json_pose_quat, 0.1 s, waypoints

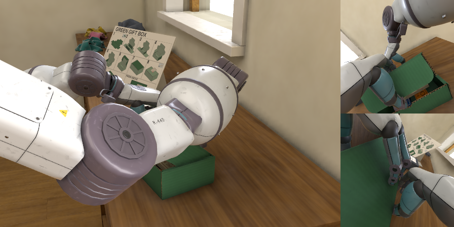R 806 -22 59, 0 0 -100, 15 99 0, 50, tips 22 23 153, 30 93 155, 6 93 155. L 693 -13 115, 25 -2 -97, -97 6 -25, 96, tips 21 -1 154, 30 -117 155, 6 -117 154. Base. Camera 248 -772 535, 50 78 -38, 84 -54 -1
{"right": {"position": [0.806, -0.022, 0.059], "rotation": [0.000, -0.073, -0.997, -0.001], "gripper": 0.050, "thumb": [0.022, 0.023, 0.153], "index": [0.030, 0.093, 0.155], "middle": [0.006, 0.093, 0.155]}, "left": {"position": [0.693, -0.013, 0.115], "rotation": [0.086, -0.680, 0.723, -0.092], "gripper": 0.096, "thumb": [0.021, -0.001, 0.154], "index": [0.030, -0.117, 0.155], "middle": [0.006, -0.117, 0.154]}, "base": [0.000, 0.000, 0.000]}

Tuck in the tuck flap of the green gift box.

{"right": {"gripper": 0.051, "thumb": [0.023, 0.022, 0.153], "index": [0.031, 0.094, 0.155]}, "left": {"position": [0.703, -0.014, 0.107], "rotation": [0.066, -0.682, 0.725, -0.065], "gripper": 0.082, "thumb": [0.021, -0.007, 0.155], "index": [0.030, -0.110, 0.156], "middle": [0.006, -0.114, 0.155]}}
